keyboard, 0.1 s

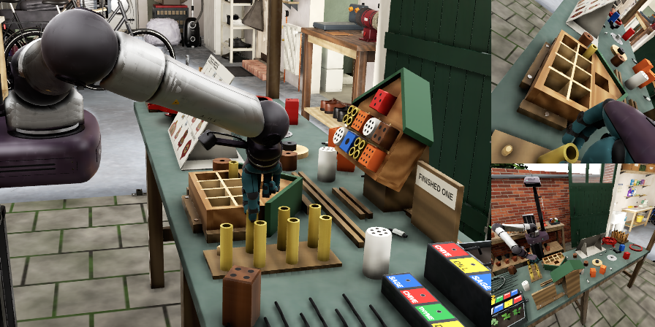R 21 465 1132, 0 100 0, -3 0 100, 18, tips 15 29 125, 24 63 126, 7 63 126, -10 40 66, -21 39 59. Base. Camera 561, 1 31 95, 100 -2 0

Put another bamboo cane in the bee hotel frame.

> r3 x17 thumb 0 3 -1 index 0 -2 0 middle 0 -1 -1 ring 0 0 -2 little 0 0 -2
